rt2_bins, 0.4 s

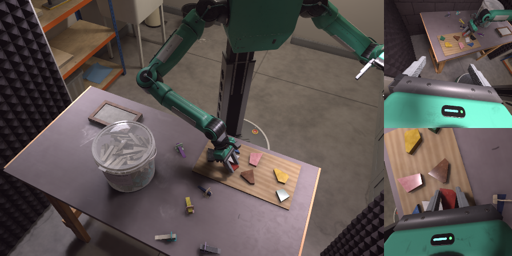R 635 -215 60, 33 39 -86, 75 -66 -1, 40. L 556 317 385, 34 -71 -62, -88 -47 5, 110. Base. Camera 1322 -503 1149, -65 10 -76, 15 99 0

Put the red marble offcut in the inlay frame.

0 81 71 149 129 128 80 172 128 128 128 128 128 128 0 128 128 128
